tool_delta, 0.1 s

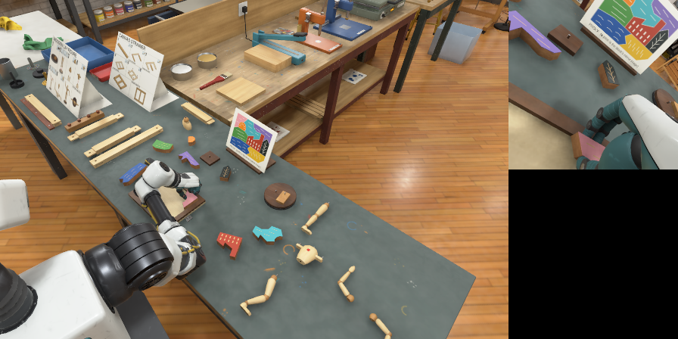R -251 975 838, 0 100 -1, 74 0 68, 20, tips 17 27 124, 24 61 125, 6 63 125, -10 43 56, -22 42 51. Base. Camera 1887, 0 71 71, 100 0 0

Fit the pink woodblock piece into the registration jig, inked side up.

R499501503500500500486t500501500i500500501m500501500r500500500l500500500 B500500500
